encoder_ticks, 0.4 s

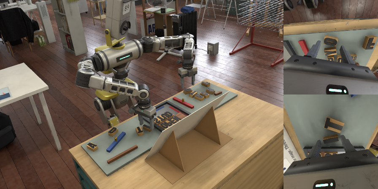R joints 105 30 -119 92 -76 69 133, 476 -140 49, 0 0 -100, -98 -22 0, 64. L joints 72 72 -72 122 86 -94 32, 360 292 75, 0 -1 -100, 30 95 0, 64. Torso joints 381. Base. Camera 1405 -774 904, -71 48 -51, 60 79 -10
3245,2388,697,3095,1179,2834,3566,64,2866,2865,1231,3440,3026,984,2414,64,381,0,0,2048

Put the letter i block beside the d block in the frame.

3238,2387,694,3094,1171,2826,3568,64,2866,2865,1231,3440,3026,984,2413,64,381,0,0,2048
